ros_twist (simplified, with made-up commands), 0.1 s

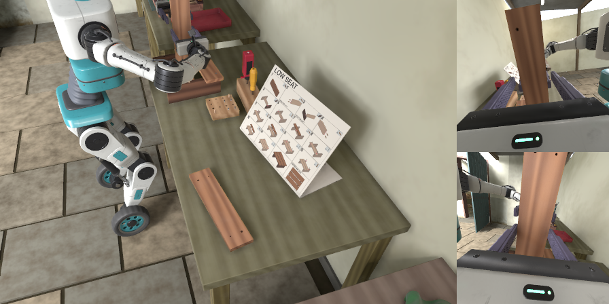R 423 -46 268, 9 100 0, 100 -9 0, 80. L 427 -2 306, -9 -100 1, -100 9 0, 97. Base. Camera -66 -1475 998, 32 64 -70, 90 -44 0

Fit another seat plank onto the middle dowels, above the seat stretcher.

right_twist: {linear: {x: 0.000, y: 0.000, z: 0.000}, angular: {x: 0.00, y: 0.00, z: 0.00}}
right_gripper: {position: 0.066}
left_twist: {linear: {x: -0.005, y: -0.064, z: 0.004}, angular: {x: 0.00, y: 0.00, z: 0.00}}
left_gripper: {position: 0.097}
cmd_vel: {linear: {x: 0.000, y: 0.000}, angular: {z: 0.00}}
